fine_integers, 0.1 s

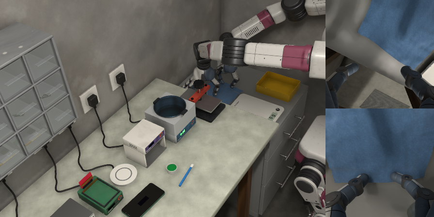R 689 -32 20, 0 0 -100, 100 -7 0, 35, tips 0 -27 145, 23 103 129, 0 26 147, -23 103 129. L 710 140 73, 0 0 -100, -89 -45 0, 72, tips 0 46 145, 23 -101 130, 0 -44 147, -23 -101 130. Camera -82 1340 1216, 50 -57 -65, -80 -60 -9
68918,-3223,2011,23002,21374,36,3541,0,-2733,14512,2303,10274,12884,0,2578,14661,-2303,10273,12884,70968,13999,7260,26749,-16457,74,7224,0,4587,14513,2303,-10137,13036,0,-4407,14656,-2303,-10136,13036

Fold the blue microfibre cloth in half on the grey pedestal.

68914,-3188,1957,22989,21375,48,3571,0,-2763,14518,2303,10247,12947,0,2611,14669,-2303,10247,12947,70974,14012,7264,26749,-16455,75,7193,0,4604,14522,2303,-10244,12912,0,-4379,14663,-2303,-10244,12912
